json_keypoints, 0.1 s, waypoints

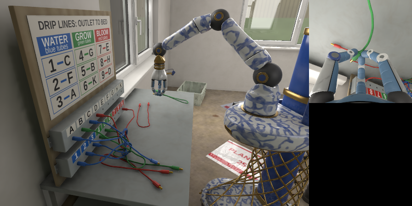R 476 -322 113, 0 0 -100, 28 96 0, 6, tips 0 -16 146, 7 6 145, -5 6 143. Base. Camera 696 740 529, -16 -90 -40, -98 18 0
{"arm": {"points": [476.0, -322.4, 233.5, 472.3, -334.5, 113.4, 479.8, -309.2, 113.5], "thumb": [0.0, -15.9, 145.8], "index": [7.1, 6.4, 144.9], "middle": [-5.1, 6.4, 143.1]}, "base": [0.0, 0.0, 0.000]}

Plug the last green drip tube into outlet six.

{"arm": {"points": [475.5, -322.0, 233.5, 473.6, -331.6, 113.5, 479.4, -312.4, 113.5], "thumb": [0.0, -1.7, 138.7], "index": [-7.1, -4.6, 134.7], "middle": [5.2, -2.7, 135.8]}, "base": [6.8, 17.1, 0.000]}
